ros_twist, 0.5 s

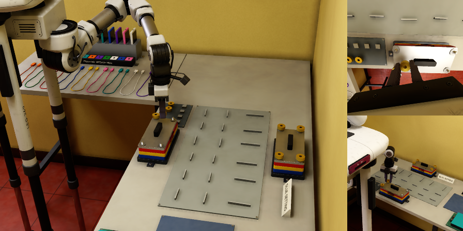R 580 -17 102, 0 -1 -100, 15 -99 0, 24. Base. Camera 826 -1415 929, -13 85 -51, 99 12 -4

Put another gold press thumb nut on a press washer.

twist: {linear: {x: 0.021, y: -0.220, z: 0.006}, angular: {x: 0.00, y: 0.01, z: 1.52}}
gripper: {position: 0.000}
cmd_vel: {linear: {x: 0.000, y: 0.000}, angular: {z: 0.000}}
